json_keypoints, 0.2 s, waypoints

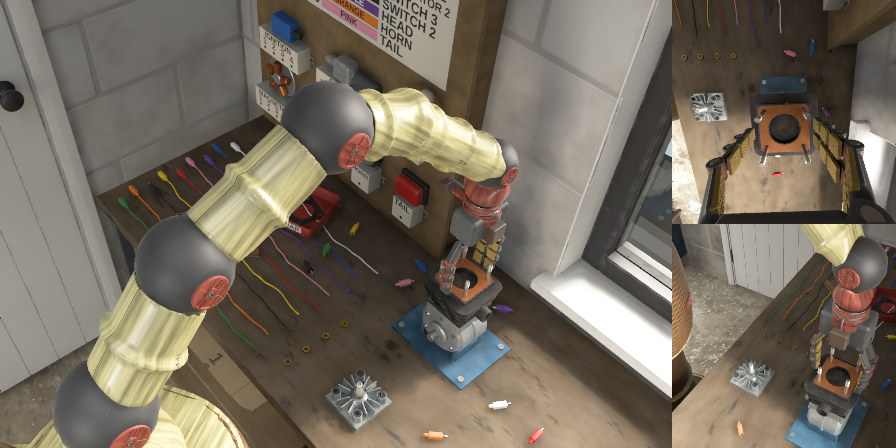R 609 -369 221, 0 1 -100, 86 -51 0, 92. Base. Camera -320 -410 1306, 65 21 -73, 32 -95 2
{"arm": {"points": [608.6, -370.6, 341.0, 560.4, -340.6, 221.3, 657.0, -398.1, 220.8]}, "base": [0.0, 0.0, 0.000]}

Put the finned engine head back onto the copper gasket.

{"arm": {"points": [601.3, -365.4, 368.2, 548.1, -333.4, 248.2, 655.8, -395.6, 248.3]}, "base": [0.8, 0.5, 0.000]}
